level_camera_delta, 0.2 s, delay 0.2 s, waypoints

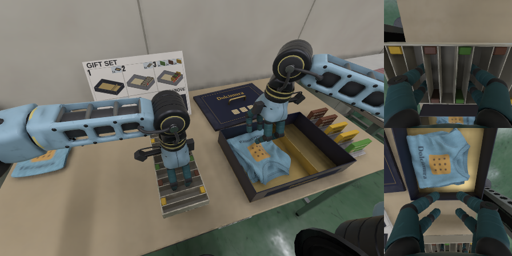R 204 365 327, -1 100 -1, 29 0 -96, 29, tips 18 -23 132, 19 23 131, -19 22 131, -19 -23 131. L -43 423 234, 0 100 1, -29 -1 96, 68, tips 19 41 131, 19 -43 131, -19 -43 131, -19 42 131. Base. Head -17 46. Camera 555, 0 72 69, 100 0 0

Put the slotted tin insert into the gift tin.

R500500500499500502501t501500499i500500500m500500500r500500500 L501500500500500500485t500485498i500525497m500525497r500476497 B500466500
